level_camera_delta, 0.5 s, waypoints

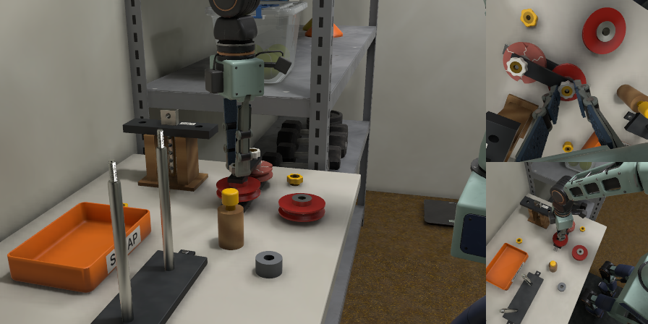R -14 321 900, 0 100 0, 42 0 -91, 28. Base. Camera 405, 0 34 94, 100 1 0

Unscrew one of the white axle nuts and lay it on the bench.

R500500500500410500490
